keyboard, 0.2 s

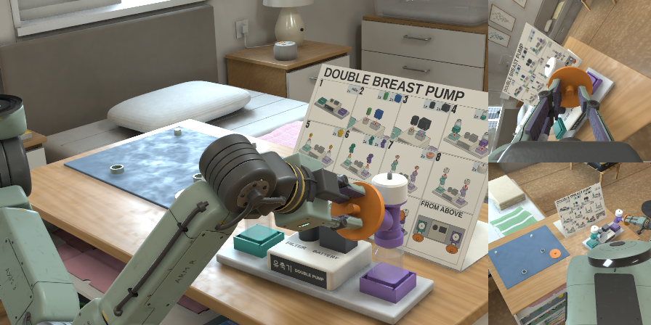R 119 439 960, 59 50 64, 9 75 -66, 29. Base. Camera 634, -2 35 93, 100 5 0

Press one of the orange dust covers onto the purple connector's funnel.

> a10 r19 s11 k1 q1 z5
